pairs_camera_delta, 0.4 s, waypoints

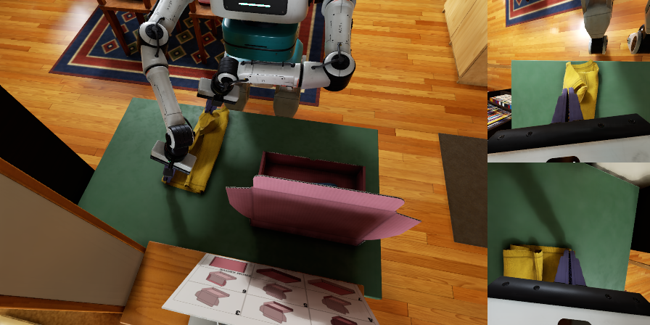R -265 53 980, -35 48 81, -90 -41 -15, 3. L -129 -193 1036, -33 26 91, 94 14 31, 3. Base. Camera 903, -5 -49 -87

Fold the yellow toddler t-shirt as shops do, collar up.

R: position x=+5 y=+4 z=+4 rotation rx=+1.0 ry=-3.0 rz=+1.9 grip=-2 | L: position x=+20 y=+18 z=+22 rotation rx=-3.7 ry=+4.9 rz=+12.1 grip=-2
